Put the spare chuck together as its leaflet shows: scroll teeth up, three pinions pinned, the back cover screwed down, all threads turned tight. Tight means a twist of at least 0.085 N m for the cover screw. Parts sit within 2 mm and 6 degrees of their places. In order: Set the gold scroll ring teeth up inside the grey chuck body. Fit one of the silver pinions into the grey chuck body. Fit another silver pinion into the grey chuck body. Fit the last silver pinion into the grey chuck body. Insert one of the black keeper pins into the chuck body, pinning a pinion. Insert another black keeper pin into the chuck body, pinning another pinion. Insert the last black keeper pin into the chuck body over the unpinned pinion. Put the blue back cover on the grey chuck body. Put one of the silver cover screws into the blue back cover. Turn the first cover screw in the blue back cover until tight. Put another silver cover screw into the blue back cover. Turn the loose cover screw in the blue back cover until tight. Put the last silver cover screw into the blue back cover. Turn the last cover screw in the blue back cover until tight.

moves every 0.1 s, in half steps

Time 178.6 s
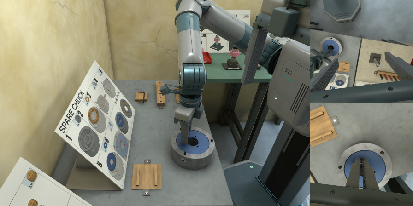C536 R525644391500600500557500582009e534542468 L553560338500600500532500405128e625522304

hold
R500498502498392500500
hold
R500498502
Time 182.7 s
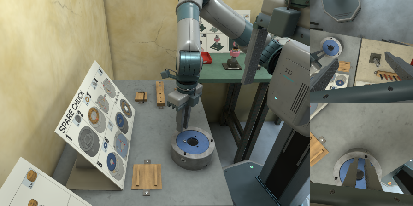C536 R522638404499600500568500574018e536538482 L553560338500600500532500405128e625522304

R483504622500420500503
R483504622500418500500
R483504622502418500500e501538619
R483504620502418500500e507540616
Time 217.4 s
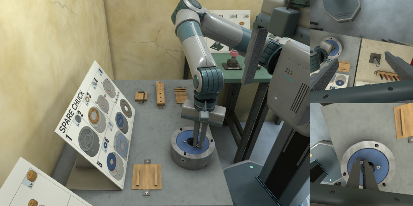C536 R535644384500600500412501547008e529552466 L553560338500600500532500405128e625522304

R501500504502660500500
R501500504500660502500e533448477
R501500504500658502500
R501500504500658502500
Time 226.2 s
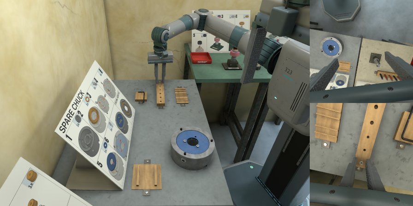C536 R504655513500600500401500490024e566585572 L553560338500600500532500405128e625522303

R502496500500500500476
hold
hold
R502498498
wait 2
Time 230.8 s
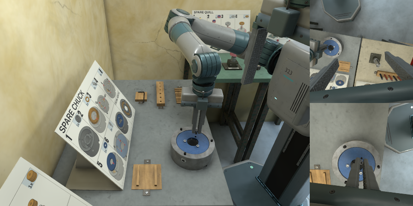C536 R535637397500600500599500489009e523564481 L553560338500600500532500405128e625522304

hold
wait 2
R503502504
R503508504
R503512504
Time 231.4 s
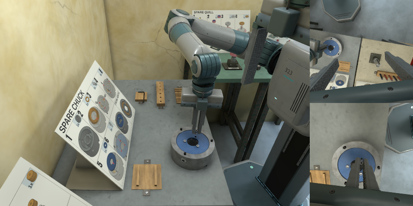C536 R535638397500600500599500489009e523564481 L553560338500600500532500405128e625522304

R503514504
R501514504
R502514502
R502514502
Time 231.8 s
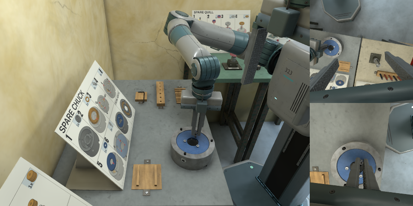C536 R535641397500600500599500489009e522566481 L553560338500600500532500405128e625522304

R502514502
R502514502
R500514502
R500510502
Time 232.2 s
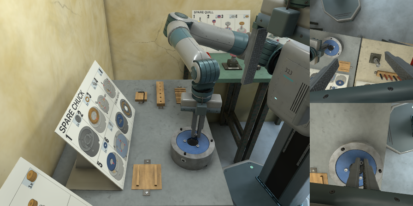C536 R535643397500600500599500489009e522567481 L553560338500600500532500405128e625522304

hold
hold
R502500502500546500500e504488497
R502500502500596500500
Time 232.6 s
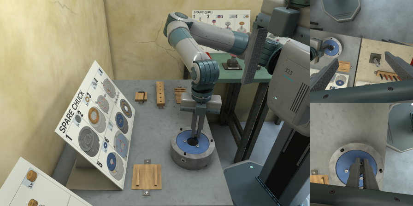C536 R535644397500600500598500479009e522567481 L553560338500600500532500405128e625522304

R502500502500636500500
R500500502500650500500e511468494
R500500502500654500500
R500502502500656500500e513464492
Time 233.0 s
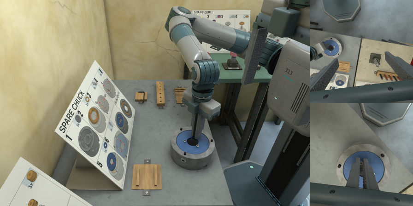C536 R536644397500600500551499414009e524562480 L553560338500600500532500405128e625522304

R500502502502656500500
R498502502502656500500e517458490
R499502504502656500500
R499502504502658502500
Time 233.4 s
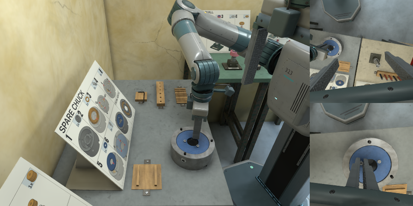C536 R536644397501600500468500405009e526556479 L553560338500600500532500405128e625522304

R499502504502658502500e520454487
R499500506502658502500
R499500506500656500500e526450484
R501500506502656500500
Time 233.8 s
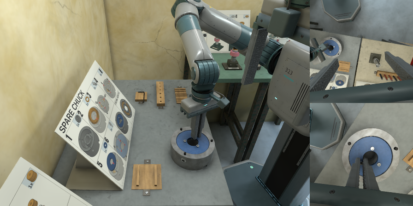C536 R535644396501600499407500463009e530548477 L553560338500600500532500405128e625522303

R501500508502656500500
R501500508502658500500e534446473
R501500508502658500500
R503500508502658500500
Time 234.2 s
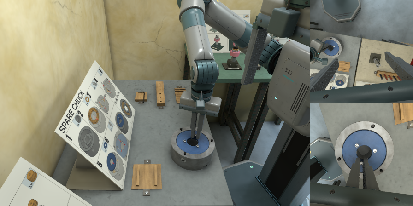C536 R535644396501600499412501547009e535539474 L553560338500600500532500405128e625522304

R503500508504656499500
R503500508504656499500e548442455
R505500507504656499500e553442450
R505500505502658500500e559442445
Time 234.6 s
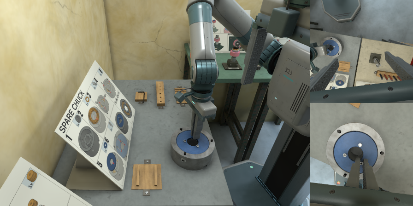C536 R535644397500600499479501598009e542530469 L553560338500600500532500405128e625522303

R505500505502658500500
R505500505502656500500
R505500505502656500500
R505500503502640500500
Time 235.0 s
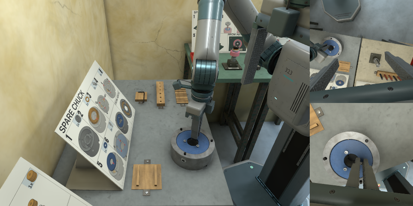C536 R535644397500600499561501580009e553521461 L553560338500600500532500405128e625522304

R507500503502560498500e492508499
R507500503502466498510e416568563
R505500503500390498508e373610601
R497498505498356500500
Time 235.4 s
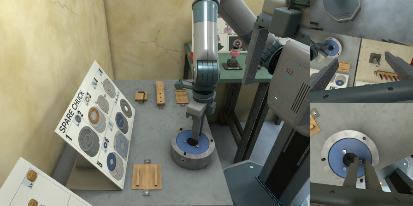C536 R536644397501600500549499587017e547526465 L553560338500600500532500405128e625522304

R494496503498346500500
R498496500498344502500
R502496500498342500500
R502496500498342500500
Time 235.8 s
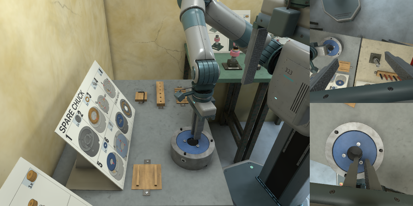C536 R535644397500600500465500594017e535539474 L553560338500600500532500405128e625522303

R500498502500342500500
R500498502500342500500e468556517
R502498502500342500500
R502496502498340500500
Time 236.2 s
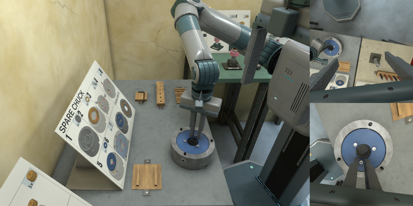C536 R535643397500600500406500533017e530548477 L553560338500600500532500405128e625522303

R502496502498340500500e475552512
R500498502500340500500
R502500502500342500500
R500498502500342500500e482544505
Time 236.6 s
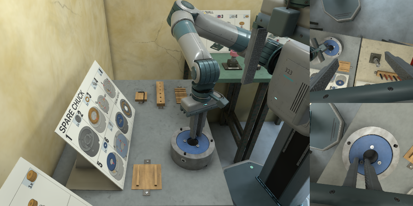C536 R535643397500600500415500448017e526556479 L553560338500600500532500405128e625522303

R502498502500342500500
R502498502500340500500
R502500502500340500500e486540502
R502500502500340500500
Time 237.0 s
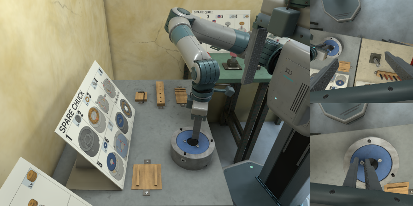C536 R535643397500600500486500401017e523563480 L553560338500600500532500405128e625522304

R500498500500342500500
R502498502500342500500e488538500
R500498502500344500500
R502498502500346500500
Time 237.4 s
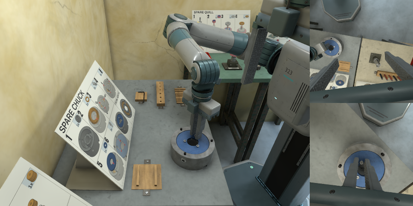C536 R535643397500600500567500425017e521569481 L553560338500600500532500405128e625522303

R502500502500348500500e492532499
R502500502500354500483
R500498502500424500500
R500498502500514500500
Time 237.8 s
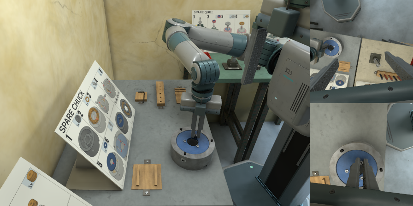C536 R535643397500600500598500482009e520573481 L553560338500600500532500405128e625522303

R502498502500592500500e504482499
R502498502500632500500
R500498502500648500500
R500498502500654500500e510468499
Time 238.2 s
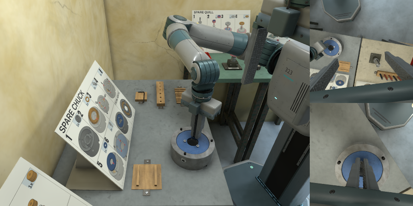C536 R535643397501600500564500423009e521570481 L553560338500600500532500405128e625522303

R500498502500658500500
R500498502500658500500
R500498502502660502500e511464494
R501498504502660500500
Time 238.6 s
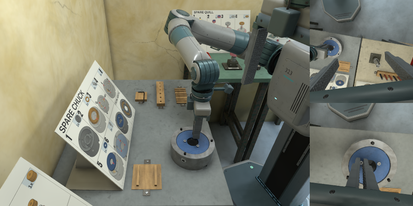C536 R535643397501600500482500402009e523565481 L553560338500600500532500405128e625522304

R501498504502660500500e515458492
R501498504500658500500
R501498504502658502500
R501498504502658502500e517456490
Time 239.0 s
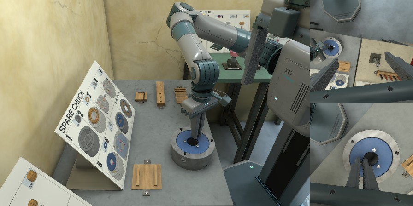C536 R535643397501600499419500442008e525558480 L553560338500600500532500405128e625522304

R501498506502660500500
R501498506502660500500e522452487
R501498506502660500500
R503498506502660500500
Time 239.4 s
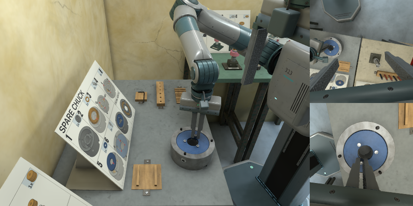C536 R535643397501600499407501536008e528551478 L553560338500600500532500405128e625522303

R503498506502660500500e527448480
R503498506502660500500
R503498506502658500500
R503498506502658500500
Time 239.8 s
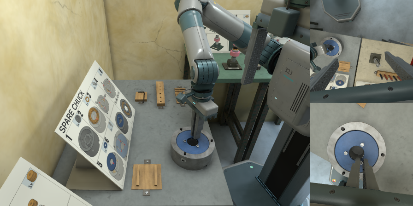C536 R535643397500600499469501595008e533542476 L553560338500600500532500405128e625522303

R505498505502658500500e542442466
R505498503502660500500
R505498503502660500500
R505498503502660500500
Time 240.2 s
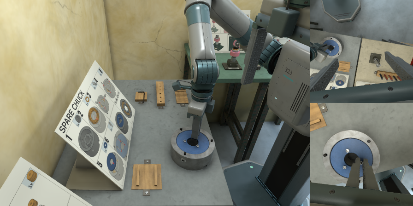C536 R535644397500600499553501585008e540533471 L553560338500600500532500405128e625522303

R505496503502628500500
R503496504502582500500
hold
hold
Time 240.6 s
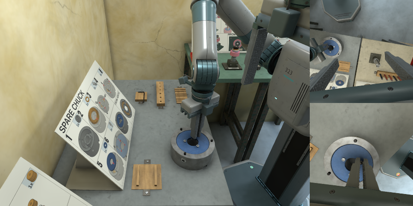C536 R535644397500600500585500552008e546527466 L553560338500600500532500405128e625522303

hold
hold
R502496502500450500510
R502496502500402500509
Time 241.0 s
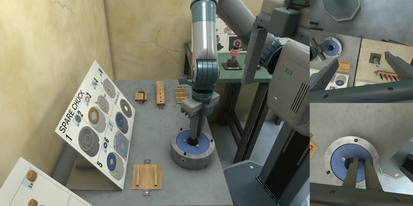C536 R535643397500600500579500561019e546527466 L553560338500600500532500405128e625522303

R502498502500362500500
R501500504500348500500
R500500502498342500500e451564535
R502500502498342500500
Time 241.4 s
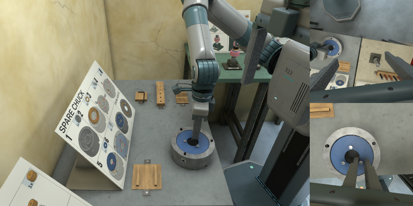C536 R535643397500600500508500600017e538536472 L553560338500600500532500405128e625522303

R502498502500342500500
R502498502500342500500e461560522
R500498502500340500500
R500500502500340500500
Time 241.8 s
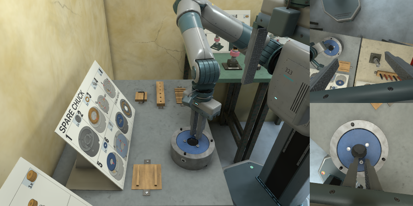C536 R535643397500600500428500570017e532545476 L553560338500600500532500405128e625522303

R500500502500340500500e472556514
R502500502500342500500
R502498502500342500500
R502498502500342500500e477550509
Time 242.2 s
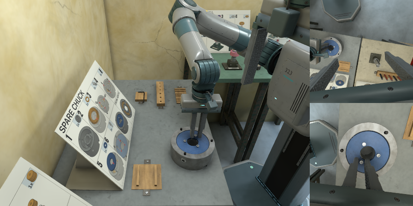C536 R535643397500600500401500490017e527553479 L553560338500600500532500405128e625522304

R502498502500340500500
R500498502500340500500e483542507
R500498502500340500500
R500500502500342500500
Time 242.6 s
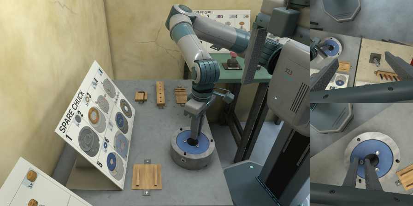C536 R535643397500600500445500416017e524560480 L553560338500600500532500405128e625522303

R502498502500342498500e486540502
R502500502500342500500
R502498502500340500500
R502498502500340500500e490536499
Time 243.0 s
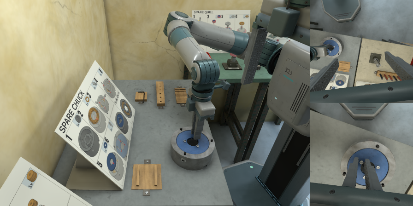C536 R535643397500600500529500404017e522566481 L553560338500600500532500405128e625522303

R500498502500344500500
R500498502500346500500
R502500502500348500500e492532499
R502500502500354500483
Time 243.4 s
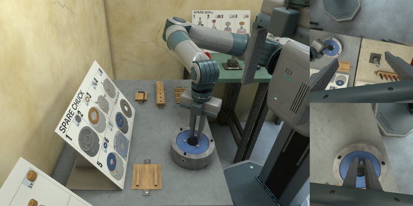C536 R535643397501600500587500450017e521572481 L553560338500600500532500405128e625522304

R502498502500424500500
R502498502500514500500
R502498502500592500500e504482499
R502498502500632500500
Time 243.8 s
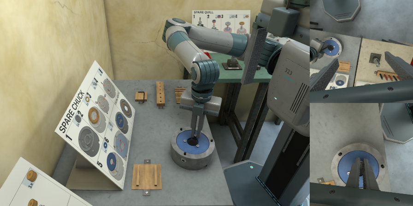C536 R535643397501600500590500455009e520573481 L553560338500600500532500405128e625522304

R502498502500648500500
R500498502500654500500e508470499
R500498502500658500500
R500498502500658500500
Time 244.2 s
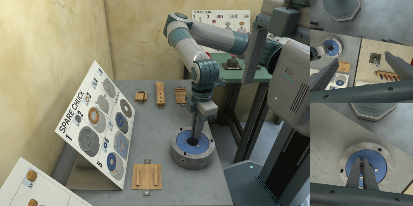C536 R535643397501600500526500403009e522568481 L553560338500600500532500405128e625522303

R500498502500660500500e512464496
R501498504502660500500
R501498504502660500500
R501498504502660500500e515460492
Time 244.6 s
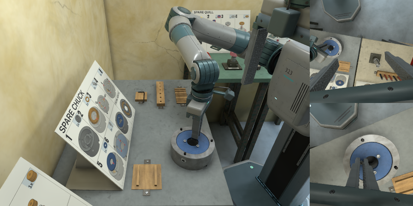C536 R535643397501600500442500419009e524562480 L553560338500600500532500405128e625522303

R501498504502658502500
R501498504502658502500
R501498504502658502500e519456489
R501498506500660500500
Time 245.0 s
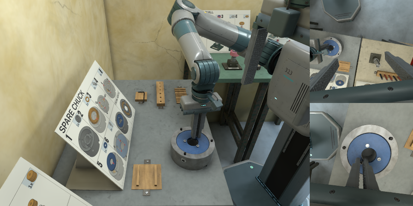C536 R535643397500600500400500493009e526555479 L553560338500600500532500405128e625522304

R501498506500660500500e523452489
R503498506502660500500
R503498506502660500500
R503498506502660500500e531446475
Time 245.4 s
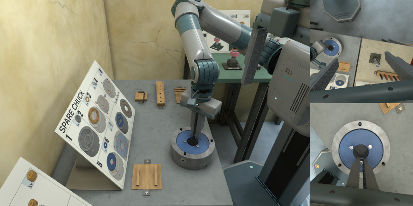C536 R535643397500600499431501573009e530548477 L553560338500600500532500405128e625522304

R503498506502658500500
R503498504502658500500
R503498504502658500500
R503498504502660500500e543442463
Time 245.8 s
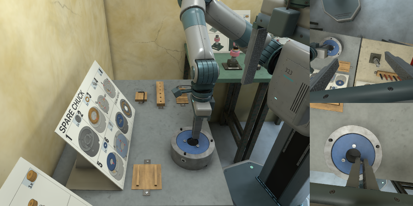C536 R535644397500600499512501599009e536539474 L553560338500600500532500405128e625522303

R503498504502660500500
R503498504502658500500
R503496504502598500500
R503496504502504500510
